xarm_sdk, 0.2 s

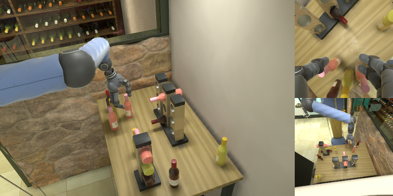R 818 205 213, 26 -2 -97, -72 -67 -18, 73, tips 0 -49 177, 15 47 178, -15 47 178. Base. Camera 688 -831 1010, 20 77 -61, 95 -31 -8
arm.set_servo_cartesian([817.8, 205.1, 213.2, -169.4, -10.9, -49.4])
arm.set_gripper_position(406)
arm.move_thumb(0.0, -48.6, 176.7)
arm.move_index(15.2, 46.7, 177.8)
arm.move_middle(-15.2, 46.7, 178.2)
base.move(0.0, 0.0, 0.0)

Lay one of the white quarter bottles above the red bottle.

arm.set_servo_cartesian([801.8, 221.1, 226.8, -170.0, -3.8, -55.9])
arm.set_gripper_position(408)
arm.move_thumb(0.0, -49.0, 176.7)
arm.move_index(15.2, 46.4, 177.9)
arm.move_middle(-15.2, 46.3, 178.3)
base.move(0.0, 0.1, 0.0)
